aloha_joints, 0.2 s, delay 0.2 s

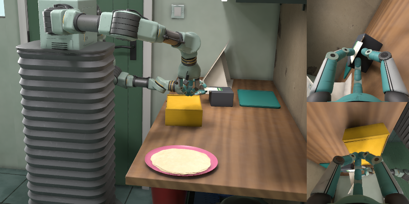R joints 93 35 -107 84 -87 66 58, 572 -129 151, 4 40 -91, -82 53 20, 0, tips 0 -6 147, 7 5 148, -7 5 147. L joints 8 23 -14 87 -53 3 136, 625 252 70, 97 -24 0, -21 -84 -50, 19, tips 0 18 146, 15 -9 145, -15 -9 145. Torso joints 428. Base. Camera 639 -1704 558, -13 95 -28, 99 14 2
[0.145, 0.398, -0.243, 1.511, -0.932, 0.052, 2.371, 0.14, 0.000, 0.018, 0.146, 0.015, -0.009, 0.145, -0.015, -0.009, 0.145, 1.624, 0.615, -1.874, 1.468, -1.520, 1.149, 1.012, 0.00, 0.000, -0.006, 0.147, 0.007, 0.005, 0.148, -0.007, 0.005, 0.147, 0.428, 0.000, 0.000, 0.000]

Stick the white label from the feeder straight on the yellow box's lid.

[0.165, 0.401, -0.258, 1.498, -0.924, 0.042, 2.375, 0.08, 0.000, 0.013, 0.147, 0.012, -0.006, 0.146, -0.011, -0.007, 0.147, 1.624, 0.615, -1.874, 1.468, -1.520, 1.149, 1.012, 0.00, 0.000, -0.002, 0.145, 0.002, 0.002, 0.145, -0.002, 0.002, 0.144, 0.428, 0.000, 0.000, 0.000]
